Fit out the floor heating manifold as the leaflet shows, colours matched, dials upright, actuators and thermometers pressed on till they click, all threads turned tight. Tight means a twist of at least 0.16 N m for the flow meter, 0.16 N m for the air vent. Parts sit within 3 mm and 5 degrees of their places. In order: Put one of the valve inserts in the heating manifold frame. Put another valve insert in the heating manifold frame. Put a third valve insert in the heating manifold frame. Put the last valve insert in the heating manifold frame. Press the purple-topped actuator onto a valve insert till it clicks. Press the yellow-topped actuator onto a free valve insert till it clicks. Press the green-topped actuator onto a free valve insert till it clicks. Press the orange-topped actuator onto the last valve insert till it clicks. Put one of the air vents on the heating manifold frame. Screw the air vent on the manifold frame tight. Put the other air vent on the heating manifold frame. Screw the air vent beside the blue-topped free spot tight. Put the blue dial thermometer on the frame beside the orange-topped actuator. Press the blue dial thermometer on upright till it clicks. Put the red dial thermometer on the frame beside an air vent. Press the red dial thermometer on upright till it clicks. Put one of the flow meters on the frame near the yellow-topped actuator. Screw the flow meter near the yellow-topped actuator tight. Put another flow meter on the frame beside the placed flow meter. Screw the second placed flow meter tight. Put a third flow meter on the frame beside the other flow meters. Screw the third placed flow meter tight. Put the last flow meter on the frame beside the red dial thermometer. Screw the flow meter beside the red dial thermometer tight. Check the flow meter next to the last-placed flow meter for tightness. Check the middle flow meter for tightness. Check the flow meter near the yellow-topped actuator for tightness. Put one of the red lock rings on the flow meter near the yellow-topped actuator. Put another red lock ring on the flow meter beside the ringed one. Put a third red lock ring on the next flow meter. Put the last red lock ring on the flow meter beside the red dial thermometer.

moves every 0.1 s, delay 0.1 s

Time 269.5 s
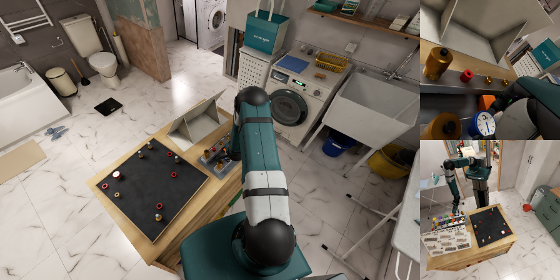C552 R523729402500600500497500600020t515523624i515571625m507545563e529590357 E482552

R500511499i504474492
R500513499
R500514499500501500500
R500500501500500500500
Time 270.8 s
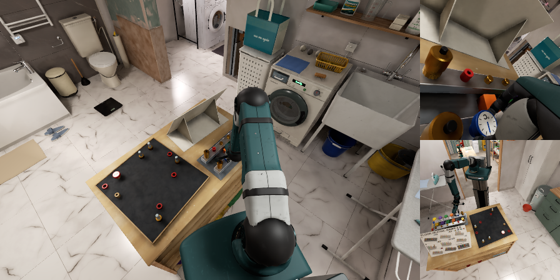C552 R523730402499600501497499600023t514520624i514572625m507545563e529591357 E482552

Rt500494500i500506500m500500501
Rt501492500i500509500m500499505
Rt501495500i500507500m500498507
Rt501498500i501503500m500498507
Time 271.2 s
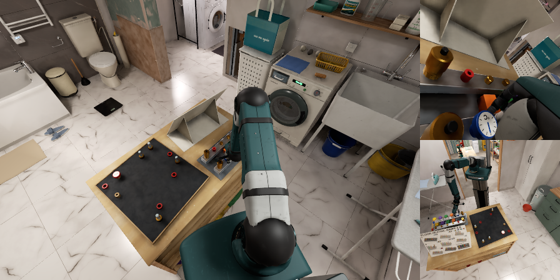C552 R523730402499600501497499600033t514513624i514580625m507543567e529591357 E482552

Rm499500506
hold
Rm500501503
R501498499499499499500
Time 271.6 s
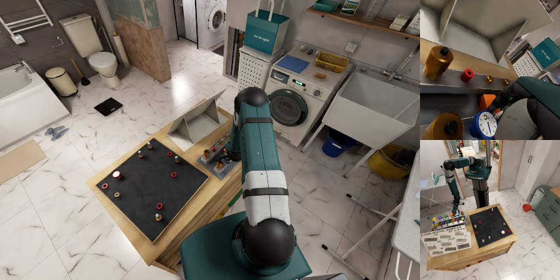C552 R523730402499600500497499600033t515514624i515580625m506543573e529591357 E482552

R500496499
hold
hold
hold
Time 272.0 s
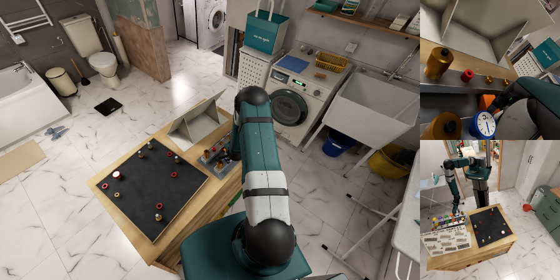C552 R523729401500600500496500600033t515514624i515580625m507544574e529590357 E482552

R499487500t501499500i500501500
R496473500501499500500
R482464497501496500500t500499500
R467465495500493500500
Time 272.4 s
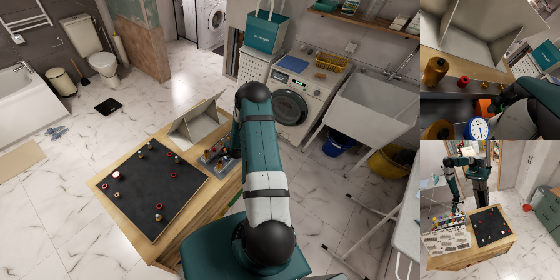C552 R520720401500600501494499600034t515513624i515581625m507544574e527582354 E482552

R456470494499490500500
R450477493499489500500
R447481492500488500500
R446483492500488500500
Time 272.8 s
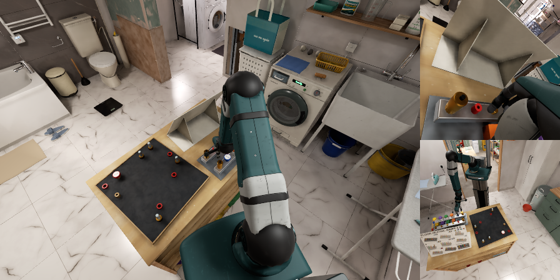C552 R502710398500600500479500598034t515513624i515581625m507544574e517572347 E482552

R444485492500488500500
R443486492500488500500
R443486492500488500500
R444486491500489500500
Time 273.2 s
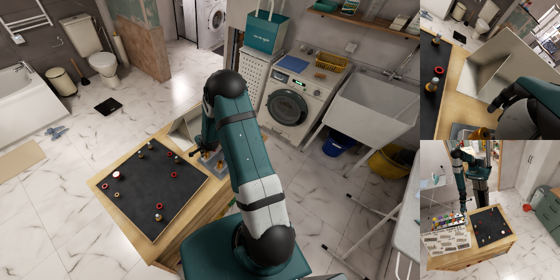C552 R480704395501600500462500593034t515513624i515581625m507544574e505568341 E482552

R444485491500489501500
R444486491500489500500
R444486491500489500500
R444486491500490500500
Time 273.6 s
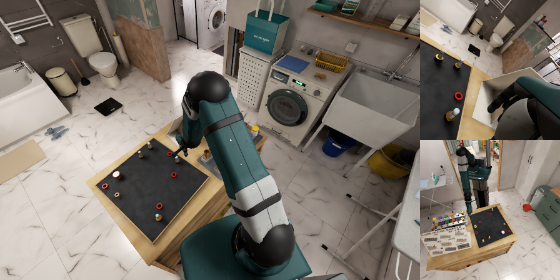C552 R458698391501600500448500585034t515513624i515581625m507544574e496566335 E482552

R444485491500490501500
R444485491500491501500
R445486491500491500500
R445486491500491500500
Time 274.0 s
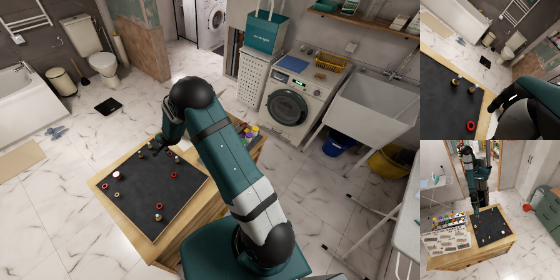C552 R436692388500600500437500577034t515513624i515581625m507544574e488566330 E482552

R445486491500491500500
R445486491500492500500
R445486490500492501500
R445486491500493501500
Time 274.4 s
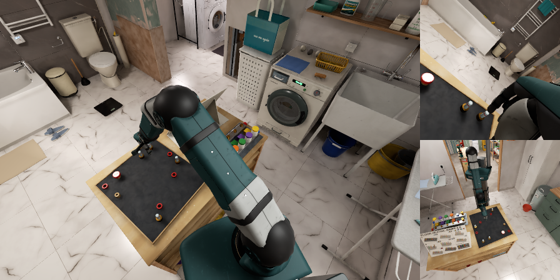C552 R414686384500600500428500569034t515513624i515581625m507544574e480569325 E482552

R446486491500493500500
R446486491500493500500
R446486491500493501500
R445486491500494501500
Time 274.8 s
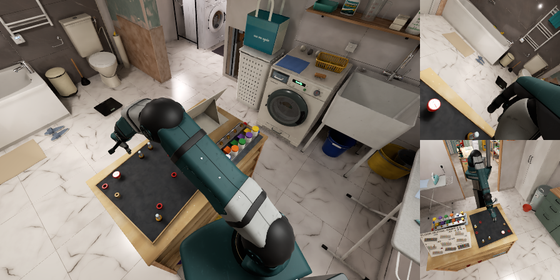C552 R389680380501600500420501561034t515513624i515581625m507544574e472575322 E482552

R446487491500494501500
R448489492501494501500
R457494493501495501500
R468499494500497500500
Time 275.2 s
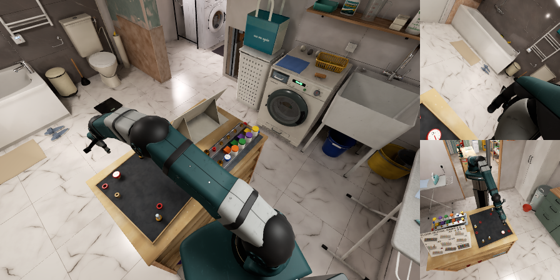C552 R371676377501600500416500555034t515513624i515581625m507544574e465588320 E482552

R482500497
hold
R500499500501500501500
hold
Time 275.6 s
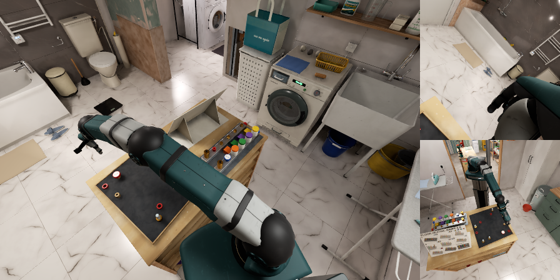C552 R366676376500600500416500554034t515513624i515581625m507544574e462592319 E482552

hold
R500501500
R500503500
R500507500e500507500
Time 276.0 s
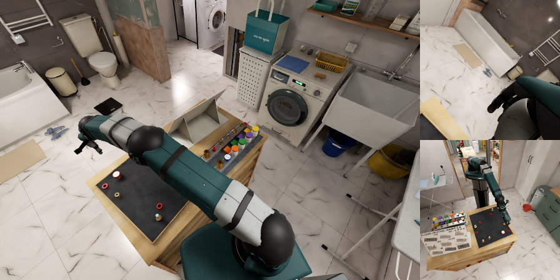C552 R366677376500600500416500554034t515513624i515581625m507544574e462592319 E482552

R500512500e500513500
R501518500e500518500
R500522500e500522500
R500526500e499525500
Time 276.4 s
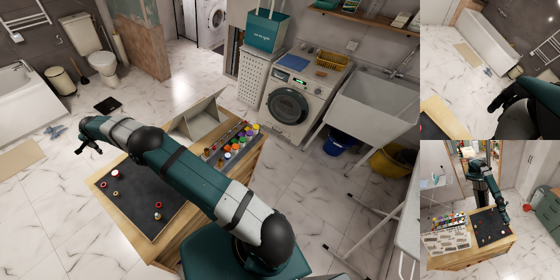C552 R366677376500600500416500554034t515513624i515581625m507544574e462592320 E482552

R500527500e499525500
R501523500e500522500
R501522500e500522500
R501522500e500523500
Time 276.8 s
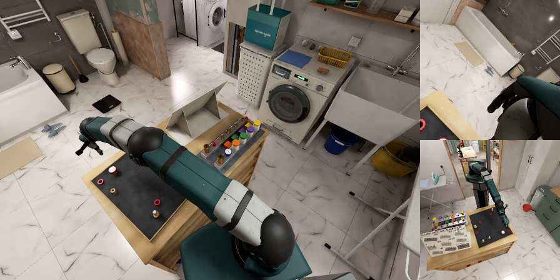C552 R366678376500600500416500554034t515513624i515581625m507544574e462593320 E482552

R500524500e500525500
R500524500e500524500
R500524500e500524500
R500523500e500523500
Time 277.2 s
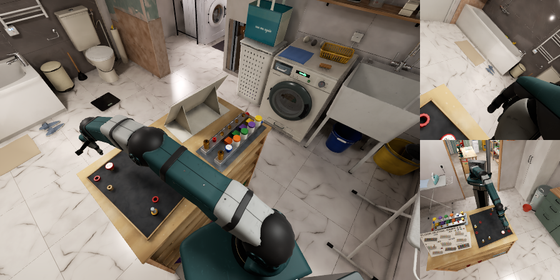C552 R366678376500600500416500554034t515513624i515581625m507544574e462593320 E482552

R500521500e500522500
R500522500e500522500
R500520500e500521500
R501521500e500521500
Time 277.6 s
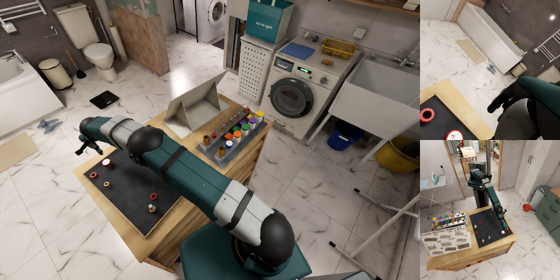C552 R366678376500600500416500554034t515513624i515581625m507544574e462593320 E482552

R501522500e500522500
R500524500e500524500
R500522500e500523500
R500523500e500523500
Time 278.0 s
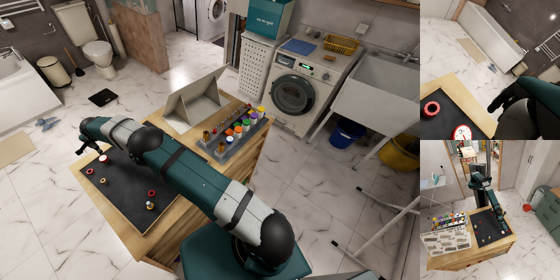C552 R366678376500600500416500554034t515513624i515581625m507544574e462593320 E482552

R500522500e500522500
R500520500e500521500
R500516500e501518499
R501511500e501514499
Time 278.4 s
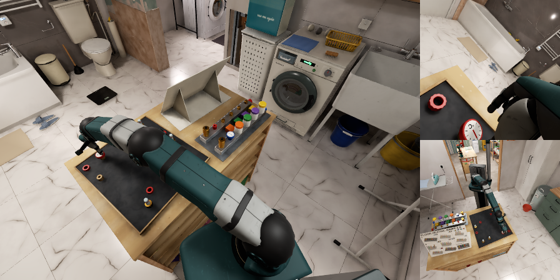C552 R366677376500600500416500554034t515513624i515581625m507544574e462593320 E482552

R500505500
hold
R500500500
hold
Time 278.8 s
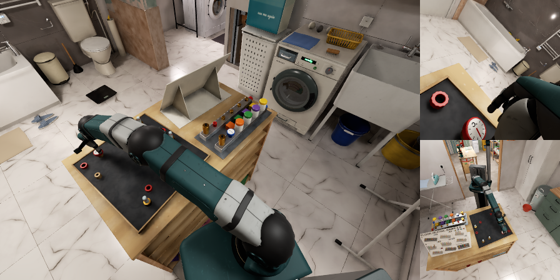C552 R366676376500600500416500554034t515513624i515581625m507544574e462592319 E482552

hold
R500507500
R501514500
R501518500
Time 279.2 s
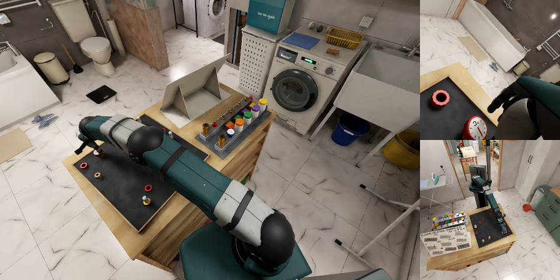C552 R366679376500600500416500554034t515513624i515581625m507544574e462594320 E482552

R501516500
R500509500
R500503500
hold
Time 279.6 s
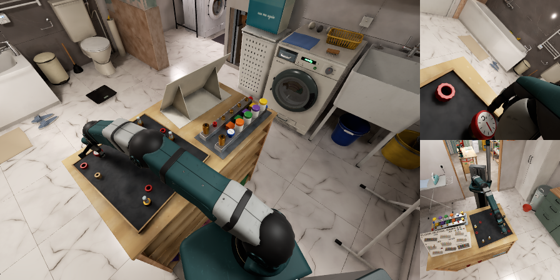C552 R367683376500600500416500554034t515513624i515581625m507544574e462596320 E482552

hold
Rt500505500i500495500
hold
Rt500505500i500495500
Rt500504500i500495500
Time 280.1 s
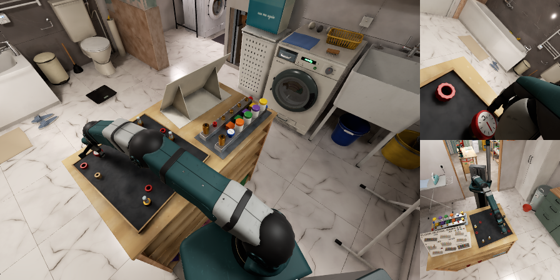C552 R367683376500600500416500554028t515517624i515576625m507544574e462596320 E482552

Rt500504500i500495500
Ri500495500
Rt500504500i500499500
Rt500499500i500499500
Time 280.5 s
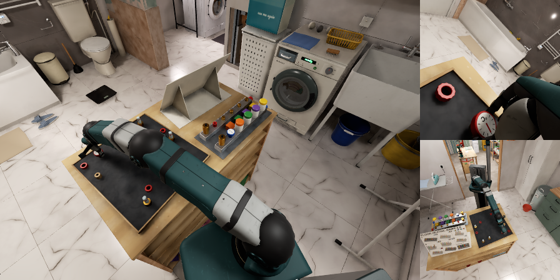C552 R367683376500600500416500554023t515520624i515573626m507544574e462596320 E482552

Rt500505499i500493499m500500499
Rt501511498i502486497m500500497
R500498500t501516497i502483496
R500486500m500500497
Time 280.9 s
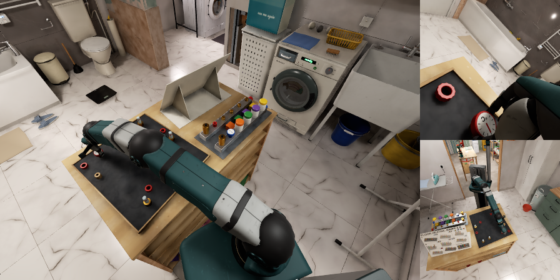C552 R367683376500600500416500554021t515521624i516571625m507544572e462596320 E482552

R502473501t501515497i502483496m500500497
R513465504500502500500m500500497
R526466507500503500500i502484496m500500497
R538472511500505500500m500500497
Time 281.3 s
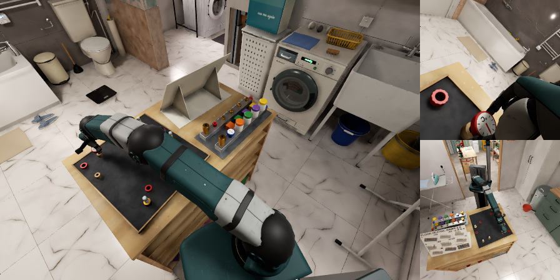C552 R370673377500600500417500555021t515521624i516571625m507544569e466584320 E482552

R546480513500506500500
R551487515499507499500m500500497
R553491516499507499500
R554494517500507499500
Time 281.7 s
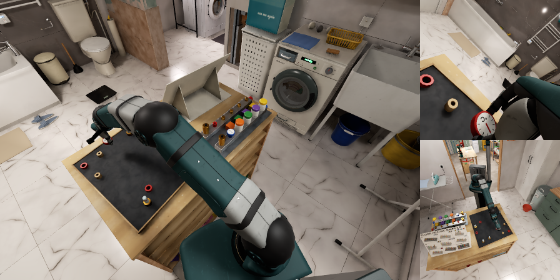C552 R391665384500600500422500563021t515521624i516571625m507544565e476569320 E482552

R554496517500508499500m500501498
R554496517500508499500
R554496517500508499500
R555495517500509499500
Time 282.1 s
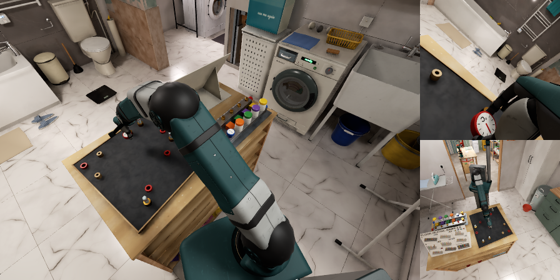C552 R410663389500600500429500570021t515521624i516571625m507545563e486559321 E482552

R554495516499509500500
R554496516500509500500
R555496517500509499500
R555496517500510499500
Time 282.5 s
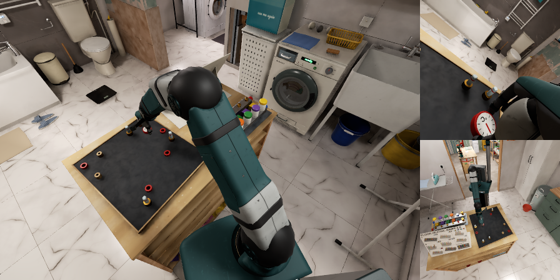C552 R432661396499600500438499579021t515521624i516571625m507545563e496553322 E482552

R554496517499510499500
R555496517500510499500
R555496517500510499500
R555495517500510500500
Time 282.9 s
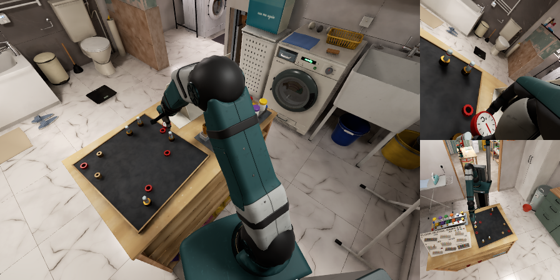C552 R456659404500600500452500588021t515521624i516571625m507545563e506549322 E482552

R555495517500511500500
R555495517500511500500
R555497516500511499500
R555498516500510499500
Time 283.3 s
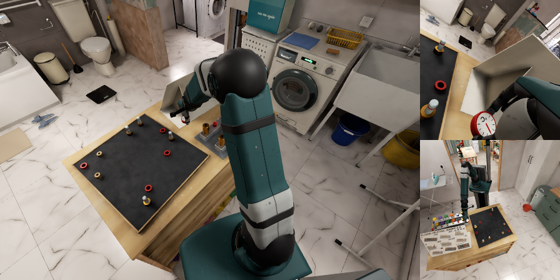C552 R477658410499600500466500594021t515521624i516571625m507545563e514547323 E482552

R555501516500511499500
R554506516500511500500
R551512515500510500500
R538517511500507499500
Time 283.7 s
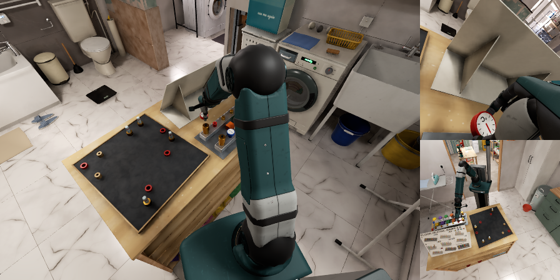C552 R496659416499600500479500598021t515521624i516571625m507545563e521547326 E482552

R523520507500504499500
R511514503
hold
hold
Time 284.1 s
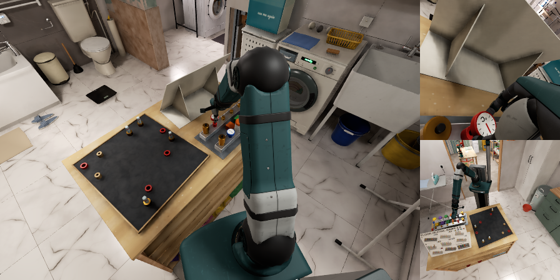C552 R504666419500600500484500599021t515521624i516571625m507545563e523550330 E482552

hold
R500500500
R500502500
R500503500
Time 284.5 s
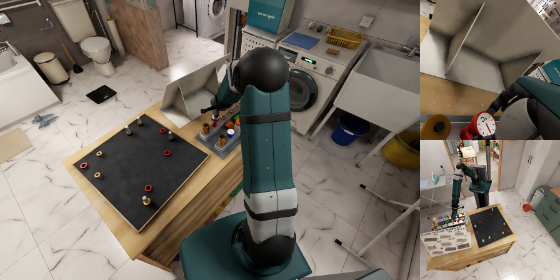C552 R504666419500600500484500599021t515521624i516571625m507545563e523550330 E482552

R500504500
R500505500
R500506500
R500506500
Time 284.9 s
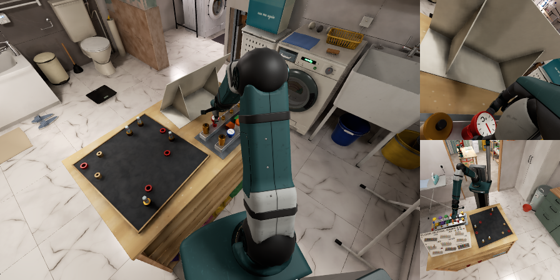C552 R504668419500600500484500599021t515521624i516571625m507545563e523551331 E482552

R500506500
R500506500
R500506500
R500506501
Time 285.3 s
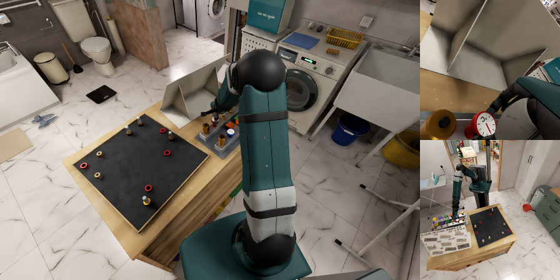C552 R504670419500600500484500599021t515521624i516571625m507545563e522552332 E482552

R500506501
R500506500
R500506500
hold
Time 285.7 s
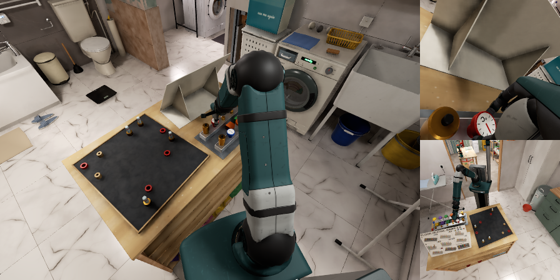C552 R504673419500600500484500599021t515521624i516571625m507545563e522554334 E482552

R500502501t502516496
hold
hold
Rt500507499i500494499
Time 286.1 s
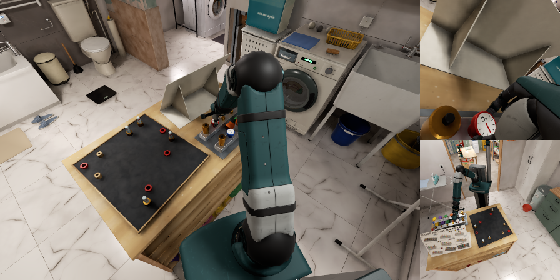C552 R504673419500600500484500599021t516521624i516571625m507545563e522554334 E482552

R500500500t500501500i500499500m500500501
Rt500496500i500504500m500500502
Rt498496500i503504500m500500503
Rt491498500i509502500m500500503
